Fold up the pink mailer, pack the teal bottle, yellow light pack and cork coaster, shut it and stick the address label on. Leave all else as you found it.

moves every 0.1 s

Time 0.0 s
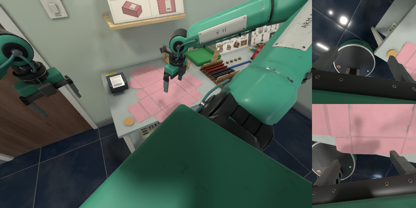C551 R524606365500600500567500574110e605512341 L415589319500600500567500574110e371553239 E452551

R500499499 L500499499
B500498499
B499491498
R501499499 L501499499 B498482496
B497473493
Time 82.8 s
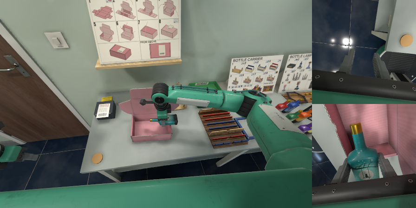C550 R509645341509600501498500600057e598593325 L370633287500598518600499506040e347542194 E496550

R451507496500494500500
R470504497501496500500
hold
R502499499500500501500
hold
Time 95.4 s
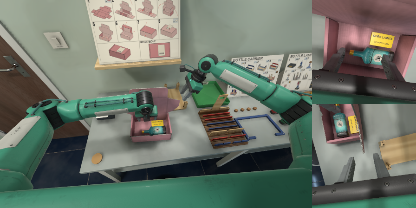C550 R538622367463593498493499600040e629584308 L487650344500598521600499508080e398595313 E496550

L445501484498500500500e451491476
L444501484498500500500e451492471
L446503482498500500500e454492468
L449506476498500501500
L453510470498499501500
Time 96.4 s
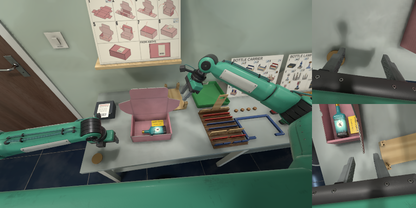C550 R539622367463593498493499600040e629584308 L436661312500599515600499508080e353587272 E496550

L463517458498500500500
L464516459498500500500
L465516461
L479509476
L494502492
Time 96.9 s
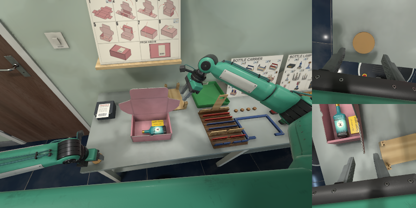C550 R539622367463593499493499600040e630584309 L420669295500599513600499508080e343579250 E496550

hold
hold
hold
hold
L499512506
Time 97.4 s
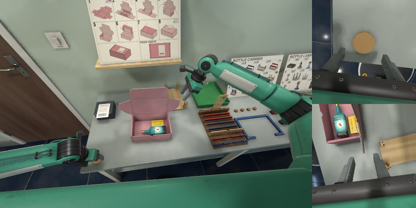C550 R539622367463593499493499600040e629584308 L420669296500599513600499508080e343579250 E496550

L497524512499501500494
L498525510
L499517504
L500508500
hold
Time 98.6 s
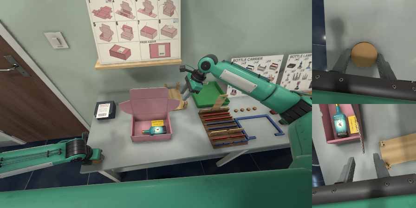C550 R539622367463593499493499600040e629584308 L419679299500599512600499507056e345584253 E496550

hold
L500496499
L501481496
L503465495
L510462502e498488505
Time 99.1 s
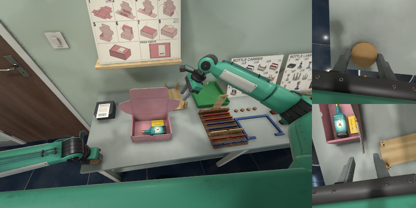C550 R539622367463593498493499600040e629584308 L420671298500599513600499507056e344580251 E496550

L518466513
L527471525
L534475534
L537478536
L539480537e527510552
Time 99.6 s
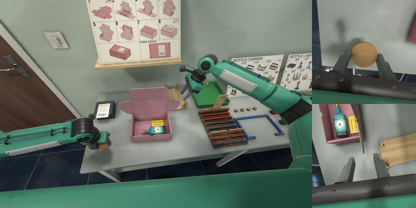C550 R539622367463593498493499600040e629584308 L433657310500599512600499507056e351583270 E496550

L540485536e531509551
L542490534e535510548
L544494534
L545496534
L547498533
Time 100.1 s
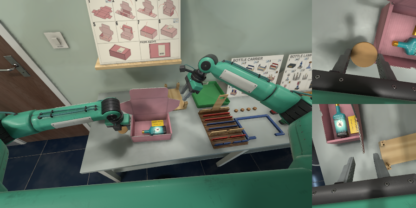C550 R539622367463593499493499600040e629584308 L459651332500599512600499507056e371589296 E496550

L548499531e546507537
L547500529e546504533
L545501527e543505527
L527501516
L508499504
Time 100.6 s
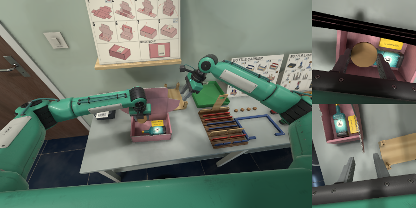C550 R538623367463593498493499600040e629584308 L482651346499599512600500507056e393592312 E496550

hold
hold
hold
hold
L499517502
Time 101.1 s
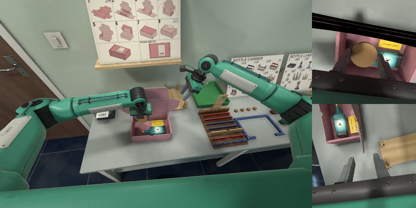C550 R539622367463593499493499600040e629584308 L482651347500599512600499507056e393592312 E496550

L498535504499500499500
L498541504
L499538504e506515496
L500534503e507512497
L500528502
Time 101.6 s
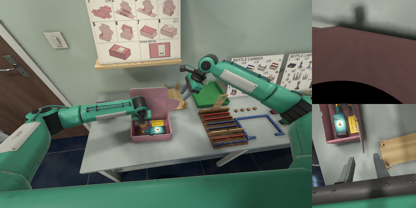C550 R539622367463593498493499600040e629584308 L482671349501599511600499507056e396600309 E496550

L499521500
L499514499501499500510
L499507500501499500509
L499502499500500500500
hold
hold
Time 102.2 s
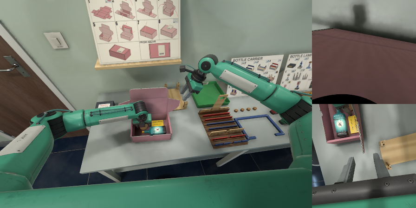C550 R539623367463593499493499600040e629584308 L481679350500599511600499508065e397604308 E496550

hold
R493477491500500500460 L500479497
R487455484 L500459496500501499500
R483450482 L499449495501503499500e490476508
R477457484e489483515 L497448494501505500500
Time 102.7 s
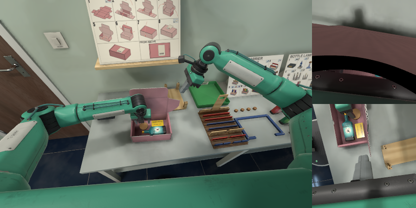C550 R533605361463593499493498600000e628579310 L481661348502599512600498505065e394598309 E496550

R465471489 L493451494501510499500
R454485494 L486458493501515498475
R447493497 L476467491503522498500
R444496497 L470474490504527497500
R442496496 L467477488503530496500
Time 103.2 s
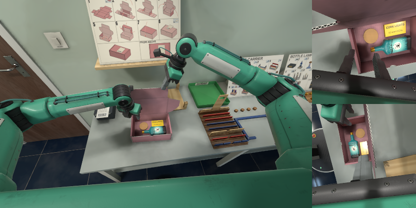C550 R506599358463593498492499600000e611577324 L470642344511598515594495466040e379585304 E496550

R444496497e453496523 L467478488504530497500
R445497497 L467478489504530497500
R445497497 L468478490504531497500
R445497496 L472477497504531496500
R449498496 L476477505504531497500e481482480
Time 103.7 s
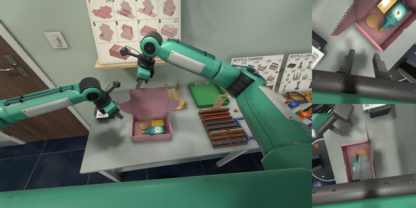C550 R475598357463593498492500600000e584574335 L453630340527596513558495419040e359575287 E496550

R470499497 L482479516504530497500
R492499499 L487481527504530497500
L492489538504530497500
L496500542503526497496
L503515527501515499500
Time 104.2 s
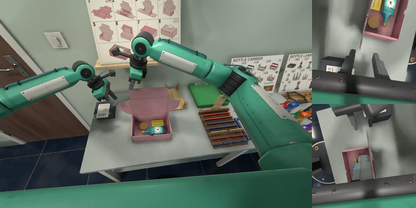C550 R470598357463593498492499600000e576574336 L447625358536593502510499400036e360572289 E496550

L509527510500505500489
L511528500
L510523498500500500474e508510506
L507513499e505503505
Le503501503
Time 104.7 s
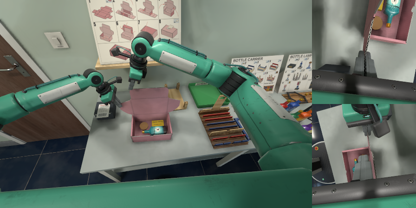C550 R470598357463593498492499600000e577574336 L451636360537593501507498400002e365577294 E496550

hold
L502503498502500501500
L502503494507500501500
L502504490512500501500
L502504488514500502500
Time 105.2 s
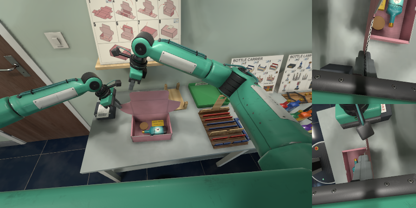C550 R470598357463593498492499600000e577574336 L451636357536593512507511401002e362577290 E496550

R501501499 L503504488513500502500
R501509500 L502504492508500501500
R501518500 L502503497
R502522500
R502522499
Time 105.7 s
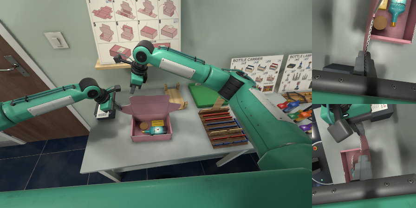C550 R470605357463593498492499600000e577578335 L452636355535591521507520402002e359578286 E496550

R501512499
R501504499
hold
R501499499
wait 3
R502499499
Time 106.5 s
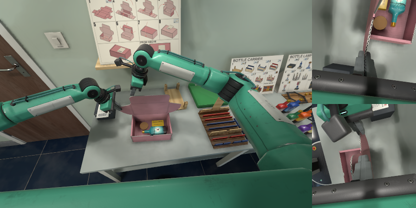C550 R470608357463593498492499600000e578580335 L452636355535591521507520402002e359578286 E496550

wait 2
R501499500
hold
R502500492500501500500
R504502480
R505507473500501500500e509503498
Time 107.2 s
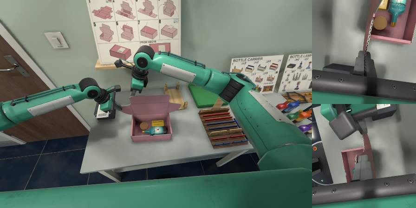C550 R471609353463593498493499600000e579581334 L452636355535591521507520402002e359578286 E496550

R504512472e508507497
R503519475
R503525478
R503530486
R502531494
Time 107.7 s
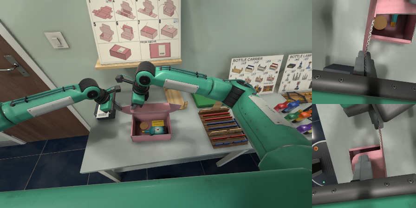C550 R472619342463593499494499600000e583587332 L452636355535591522506521402002e359578286 E496550

R501531503
R501530511
R505520502500500499500
R514505480501500499500
R524494468503500500500
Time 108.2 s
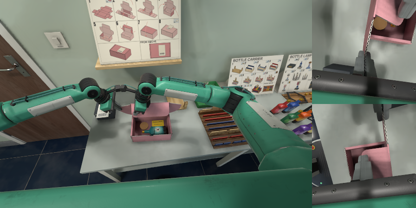C550 R473630342463593499494499600000e586592329 L452636355535591521507520402002e359578286 E496550

R534493469503500500500
R541496478503500500500e541496488
R545496487503500500500
R547494494503500500500
R548493500502500500500
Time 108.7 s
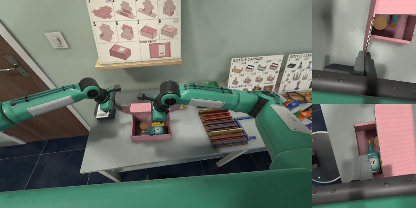C550 R496627330463593506494491599000e608590322 L452636355535591521507520402002e359578286 E496550

R549493503502500500500
R549493503503500500500
R548492506503500500500
R547491509503500500500
R543490515503500500520
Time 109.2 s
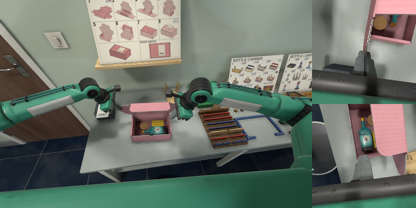C550 R522623333462592511494486599000e633583305 L451636355535591521507520402002e358578286 E496550

R539490522503500500500
R532492531503500500530e516486485
R523496539503500500500e506491495
R515503542503500500500e497500503
R509510540503500500500e493504507
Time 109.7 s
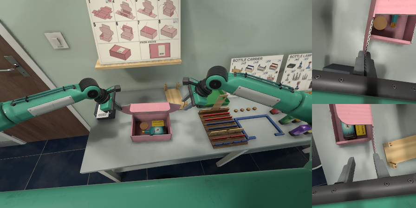C550 R537620349462591516494480598040e640578299 L451637355535591521507520402002e358578286 E496550

R505510528
R502505513
R500501501501500500500
hold
hold
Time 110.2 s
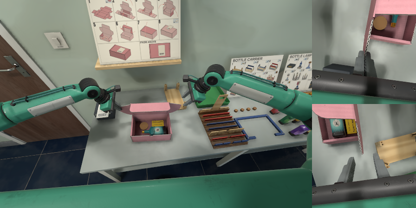C550 R539623359462591518494478597040e639579300 L451637355535591521507520402002e358578286 E496550

hold
hold
R499500500
hold
R499500499
hold
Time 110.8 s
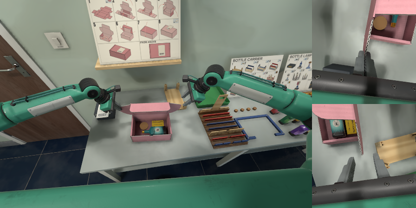C550 R539623359462591518494478597040e639579300 L451637355535591521507520402002e358578286 E496550

hold
R495513500500502500496
R490526500500503500486
R489528502500502500500
R491523503
